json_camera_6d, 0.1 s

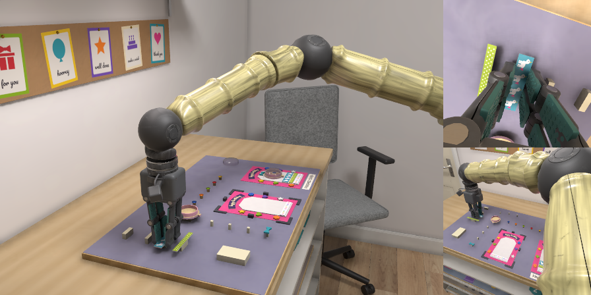R -120 183 890, 1 95 32, -93 -11 35, 18. Camera 498, -1 -95 -31
{"arm": {"position": [-0.120, 0.183, 0.890], "rotation": [-0.366, 0.297, -0.882, -0.931, -0.109, 0.349], "gripper": 0.018}}

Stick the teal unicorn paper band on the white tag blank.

{"arm": {"position": [-0.120, 0.178, 0.888], "rotation": [-0.366, 0.297, -0.882, -0.931, -0.109, 0.349], "gripper": 0.015}}
